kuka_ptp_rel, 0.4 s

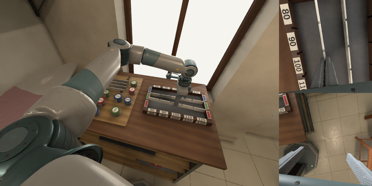R joints -26 130 34 120 -57 75 -134, 471 -340 284, 0 0 -100, 0 -100 0, 128. L joints 92 27 -102 93 -89 79 -3, 634 116 45, 0 0 -100, 93 36 0, 3. Torso joints 649. Base. Head 35 43. Camera 120 46 579, 59 41 -69, 57 -82 0

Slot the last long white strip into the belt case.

R: PTP_REL {A1 -0.13, A2 0.10, A3 0.05, A4 -0.20, A5 0.07, A6 0.03, A7 -0.11}
L: PTP_REL {A1 -0.07, A2 0.00, A3 0.02, A4 -0.13, A5 0.02, A6 0.02, A7 -0.13}
L: GRIP(0.2)
